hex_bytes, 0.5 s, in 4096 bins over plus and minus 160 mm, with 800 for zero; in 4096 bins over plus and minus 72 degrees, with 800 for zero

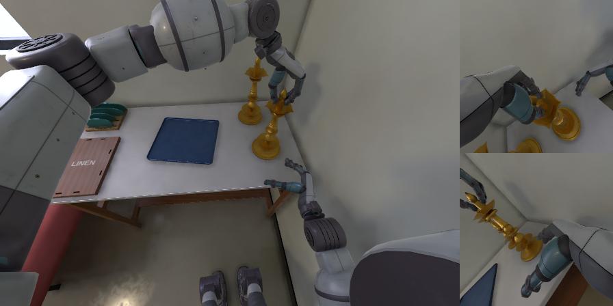R 201 559 290, -66 35 66, 73 8 68, 119, tips 21 -14 152, 30 130 154, 6 130 155. L 187 348 481, 0 100 0, -100 0 0, 17, tips 25 -39 153, 34 -79 154, 8 -73 153. Camera 649, 0 82 57, 100 0 0

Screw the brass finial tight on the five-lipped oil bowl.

8008018008008008000008008008008008008008008008008048038007FC8017C9D7484D8B983680F7798267FC7DB80C
